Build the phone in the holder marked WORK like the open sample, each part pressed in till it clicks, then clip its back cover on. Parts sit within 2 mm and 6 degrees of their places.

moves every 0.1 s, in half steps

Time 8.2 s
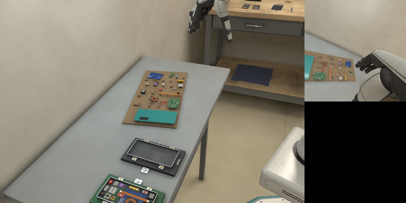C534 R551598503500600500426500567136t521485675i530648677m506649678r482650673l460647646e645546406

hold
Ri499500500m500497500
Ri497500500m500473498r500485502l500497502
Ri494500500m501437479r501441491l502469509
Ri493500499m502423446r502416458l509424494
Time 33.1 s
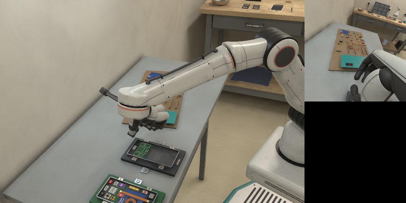C534 R482662447472594518558502581006t524547655i526586657m509562605r486557594l469556584e583584430

R528488599501518499500
R528492599500520497500
R528494599500520497500
R528494599501518499500
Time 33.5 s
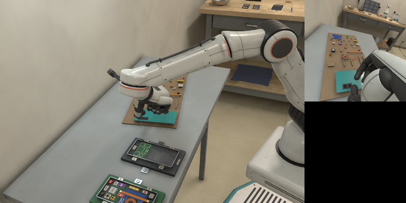C534 R488661468476595521569501573006t524547655i526586657m509562605r486557594l469555584e585581438

R530496600501518499500
R530500600500518500500
R528500602500520500500
R528502599500520497500
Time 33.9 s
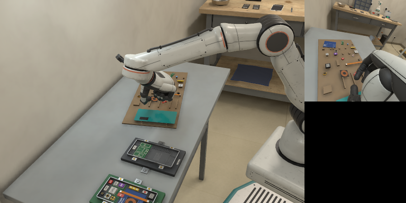C534 R494661488479595523577502564006t524547655i526586657m509562605r486557594l469555584e586580446

R527506598500518497500
R528508599501520499500
R528512593501520499500
R526516588500520500500
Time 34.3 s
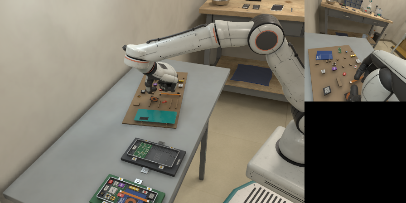C534 R500664512484595526586501550006t524547655i526586657m509562605r486557594l469555584e584582454

R521518575500518500500
R518520555501514499500
R511518531501510499500
R506514511
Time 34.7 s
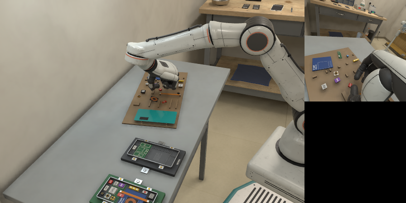C534 R503668522487596526591500542006t524547655i526586657m509562605r486557594l469555584e580586460

R501508501
hold
hold
hold
R499504510t500501499i500498499l501500500
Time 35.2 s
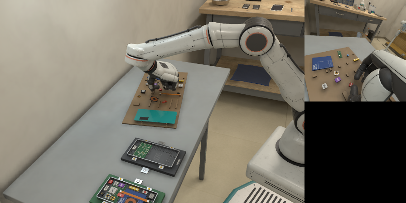C534 R503669522488595527591500541006t524547655i526586657m509562605r486557594l469555584e580586460

R496510518500500503500t500503499i500497499m500500497r500501498l501500498
R497514514t500501500i500499500m499500500r500501500l501500500
R501510504t500502499i500498499m500500498r500500498l500500499
R503506500t500501500i500499500m500500502r500500501l500500502
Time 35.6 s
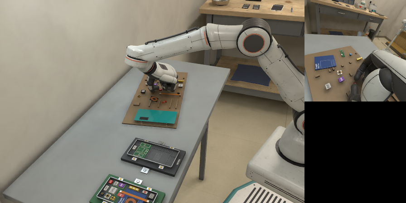C534 R502672525487595527591501541002t524549654i526584656m509562604r486557592l470555583e579587461

Ri500498499m500500501r499500500l500500501
R503500500m500500498r500501498l501501498
Ri500500501m500500501r500500501l501500500
hold
Ri500501501l500499502
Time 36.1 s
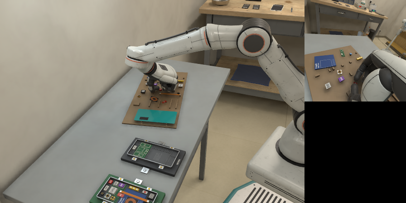C534 R502673525487595527591501541001t524550654i526584657m509562605r486557594l470555584e579587461

Rt500502501i500497500l500500501
Rt500504501i500494500
Rt500504500
Rt500504500i501494500
Rt500500499i500498498
